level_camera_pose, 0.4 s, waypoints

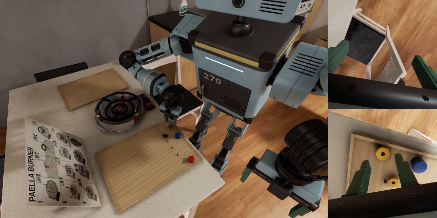R 27 754 675, 0 100 -1, 87 0 -49, 42. L 254 461 167, 0 100 0, 72 0 -69, 110. Base. Camera 815, -1 70 72, 100 1 0
R507689419500600499587500451042 L563615292500600500572500431110 B500500500

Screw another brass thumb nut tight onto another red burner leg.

R507697419501600500588500452042
